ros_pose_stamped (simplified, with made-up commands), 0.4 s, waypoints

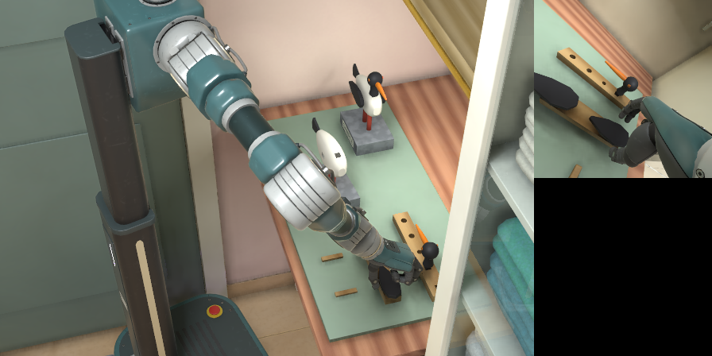R 335 -441 861, -3 -8 -100, 97 -25 0, 54, tips 15 12 125, 24 81 125, 7 81 126, -10 41 66, -21 40 59. Base. Camera -392 -1345 2290, 31 64 -70, 88 -47 -3
pose: {position: {x: 0.3355, y: -0.4412, z: 0.8615}, orientation: {x: 0.789, y: 0.613, z: -0.036, w: 0.026}}
gripper: {position: 0.0540}
thumb: {thumb_x: 0.0150, thumb_y: 0.0122, thumb_z: 0.1246}
index: {index_x: 0.0242, index_y: 0.0811, index_z: 0.1252}
middle: {middle_x: 0.0067, middle_y: 0.0813, middle_z: 0.1257}
ring: {ring_x: -0.0097, ring_y: 0.0405, ring_z: 0.0656}
little: {little_x: -0.0215, little_y: 0.0396, little_z: 0.0592}
base: {forward: 0.0000, left: 0.0000, turn_left: 0.000}

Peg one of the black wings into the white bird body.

pose: {position: {x: 0.3347, y: -0.4425, z: 0.8482}, orientation: {x: 0.789, y: 0.613, z: -0.036, w: 0.026}}
gripper: {position: 0.0543}
thumb: {thumb_x: 0.0152, thumb_y: 0.0124, thumb_z: 0.1246}
index: {index_x: 0.0242, index_y: 0.0808, index_z: 0.1253}
middle: {middle_x: 0.0067, middle_y: 0.0808, middle_z: 0.1256}
ring: {ring_x: -0.0097, ring_y: 0.0406, ring_z: 0.0655}
little: {little_x: -0.0213, little_y: 0.0396, little_z: 0.0593}
